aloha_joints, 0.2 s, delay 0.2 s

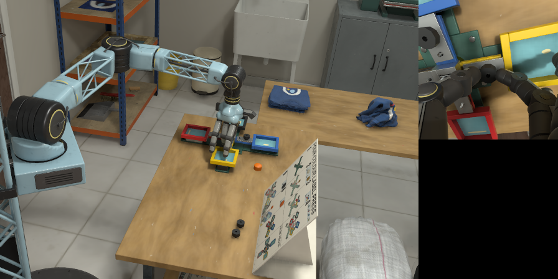R joints -52 85 -85 91 87 85 101, 797 123 72, 3 2 -100, -75 -66 -4, 20, tips 0 -23 175, 30 97 175, 0 20 177, -30 95 176. Torso joints 544. Base. Camera -27 -1409 1117, 37 77 -52, 92 -39 7
[-0.908, 1.482, -1.485, 1.580, 1.520, 1.475, 1.758, 0.13, 0.000, -0.023, 0.175, 0.030, 0.097, 0.175, 0.000, 0.020, 0.177, -0.030, 0.095, 0.176, 0.544, 0.000, 0.000, 0.000]

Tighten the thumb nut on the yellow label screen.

[-0.921, 1.498, -1.503, 1.583, 1.521, 1.473, 2.424, 0.03, 0.000, -0.007, 0.169, 0.030, 0.094, 0.176, 0.000, -0.006, 0.166, -0.030, 0.094, 0.176, 0.545, 0.000, 0.000, 0.000]
